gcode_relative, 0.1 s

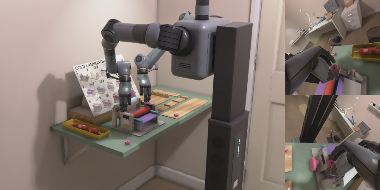R 444 -124 126, 1 1 -100, -68 73 0, 32, tips 17 22 124, 26 71 125, 6 71 125, -13 40 66. L 445 87 128, 0 1 -100, 69 -73 -1, 32, tips 16 -22 124, 26 -71 125, 6 -71 124, -13 -40 66. Base. Camera -740 1518 799, 56 -77 -31, -80 -59 0

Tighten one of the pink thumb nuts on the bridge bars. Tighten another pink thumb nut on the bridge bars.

T1 G91 G1 X-0.5 Y0.7 Z0.6 A0.3 B0.0 C11.4 S32.1
T2 G91 G1 X0.0 Y0.0 Z0.0 A0.1 B0.1 C11.9 S32.3
